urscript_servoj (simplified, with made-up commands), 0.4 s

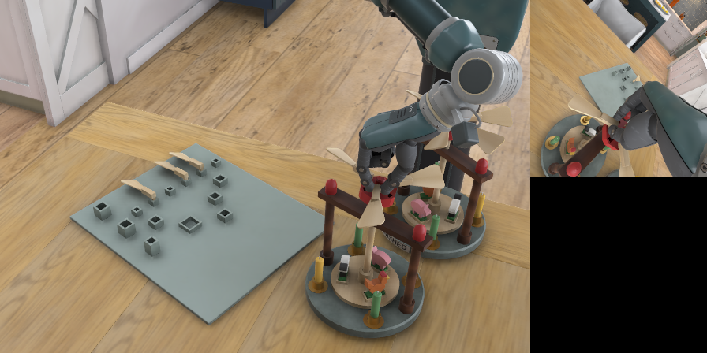R joints 121 1 -123 77 -75 103 -38, 562 -10 257, 1 -6 -100, 16 -98 6, 0, tips 15 37 124, 16 57 125, 7 45 63, -10 42 56, -22 41 51. Torso joints 640. Base. Camera 1322 144 869, -72 -32 -62, -40 92 0
servoj([2.1100, 0.0120, -2.1465, 1.3383, -1.3143, 1.7953, -0.6691])
rq_move(255)
set_thumb([0.015, 0.037, 0.124])
set_index([0.016, 0.057, 0.125])
set_middle([0.007, 0.045, 0.063])
set_ring([-0.010, 0.042, 0.056])
set_little([-0.022, 0.041, 0.051])
set_torso([0.640])
set_base([0.000, 0.000, 0.0000])

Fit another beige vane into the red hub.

servoj([2.0973, 0.0233, -2.1405, 1.3316, -1.3177, 1.7825, -0.7146])
set_thumb([0.017, 0.050, 0.119])
set_index([0.019, 0.043, 0.120])
set_little([-0.021, 0.041, 0.052])
